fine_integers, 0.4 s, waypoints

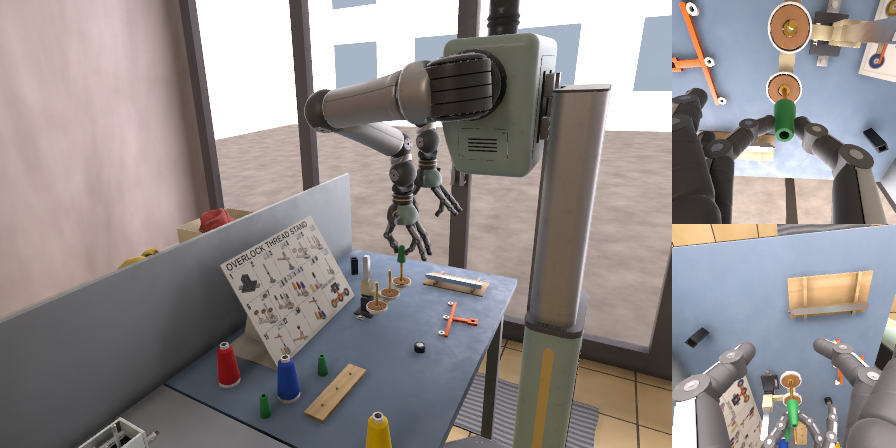R 323 -302 247, 0 0 -100, -100 0 0, 56, tips 0 -38 145, 23 102 129, 0 36 146, -23 103 129. L 320 -88 189, 1 0 -100, 100 1 1, 14, tips 0 17 145, 23 -78 145, 0 -14 146, -23 -78 145. Base. Camera -169 1039 701, 51 -80 -33, -85 -52 -5
32340,-30214,24714,22165,-22254,-34,5635,0,-3763,14482,2303,10244,12917,0,3643,14633,-2303,10292,12893,31999,-8795,18924,22038,22222,88,1350,0,1689,14457,2303,-7784,14501,0,-1431,14615,-2303,-7796,14484,0,0,0

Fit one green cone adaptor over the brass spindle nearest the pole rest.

32355,-30191,24715,22160,-22249,-27,5663,0,-3802,14461,2303,10272,12892,0,3723,14681,-2303,10285,12903,32003,-8679,16755,22042,22219,85,0,0,442,13978,2303,-7880,14472,0,461,13818,-2303,-7760,14500,-2,1,1
